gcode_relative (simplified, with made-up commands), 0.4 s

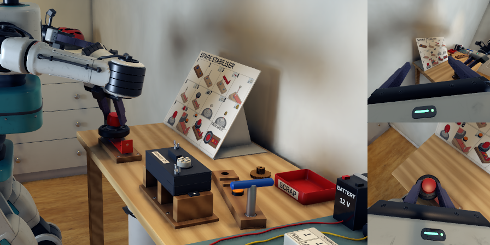R 359 37 96, 28 45 -85, 70 -70 -14, 50. L 335 410 270, 80 -57 -17, -53 -81 24, 128. Base. Camera 122 -1586 560, 26 92 -28, 96 -27 2

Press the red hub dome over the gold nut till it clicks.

T1 G91 G1 X-5.9 Y6.5 Z-0.6 A-1.6 B-1.7 C0.0 S39.6
